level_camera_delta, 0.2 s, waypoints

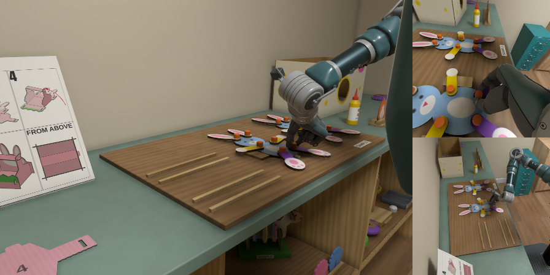R 241 271 832, -24 87 44, 88 0 48, 7, tips 15 32 124, 16 63 125, 6 45 65, -10 42 58, -22 41 52. Base. Camera 312, 0 30 95, 100 -1 0

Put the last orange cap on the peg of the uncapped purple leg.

R500496500500500500509t500493500i500506500m500500501r500499502l501499500 B500499500
